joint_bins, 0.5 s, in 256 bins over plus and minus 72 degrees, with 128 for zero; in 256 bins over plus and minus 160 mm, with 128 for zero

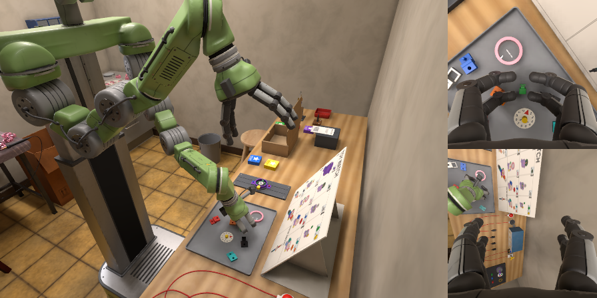R joints -9 56 61 18 127 142 129, 694 -94 486, 41 11 -90, 90 8 42, 126, tips 18 -74 147, 18 74 147, -18 74 147, -18 -74 147. L joints -29 31 13 54 16 -114 -155, 611 14 33, 23 29 -93, 78 -63 0, 18, tips 18 17 131, 18 -17 130, -18 -17 131, -18 17 131. Torso joints 720. Base. Camera 866 -565 748, -41 74 -53, 89 46 -5

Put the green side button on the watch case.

128 128 128 128 128 128 128 255 128 128 128 128 128 128 128 128 128 128 128 128 128 128 127 128 126 132 123 37 128 128 128 128 128 128 128 128 128 128 128 128 128 128 128 128
